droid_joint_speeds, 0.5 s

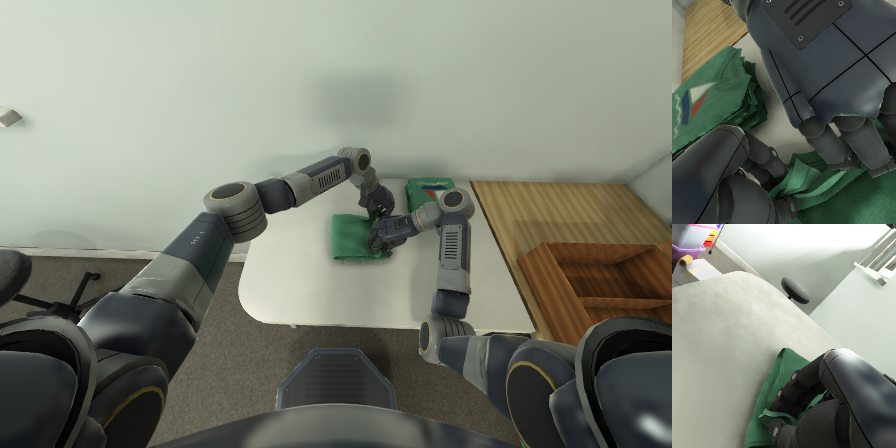R joints 10 23 2 84 53 -112 -86, 435 -132 837, -1 23 -97, -4 97 23, 2, tips 16 42 122, 21 58 125, 4 59 125, -13 54 122, -28 56 109. L joints -9 73 -81 36 94 -61 -50, 552 -128 837, 0 14 -99, -4 99 14, 0, tips 16 -41 123, 21 -57 125, 4 -56 125, -13 -52 122, -28 -54 109. Torso joints 568. Base. Head 0 54. Camera 107 -1 1419, 58 0 -81, 0 -100 0

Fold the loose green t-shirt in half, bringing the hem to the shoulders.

[0.00, 0.01, -0.03, 0.04, -0.07, -0.01, 0.02, 0.96, -0.003, -0.037, 0.013, 0.001, 0.020, 0.006, 0.000, 0.013, 0.004, 0.000, 0.013, 0.001, 0.001, 0.013, 0.000, 0.03, -0.01, -0.03, 0.01, 0.10, 0.06, -0.05, 0.88, -0.004, 0.049, 0.015, 0.002, -0.029, 0.008, 0.000, -0.020, 0.004, 0.000, -0.019, -0.002, -0.001, -0.018, 0.000, 0.001, 0.000, 0.000, 0.000, 0.00, 0.00]
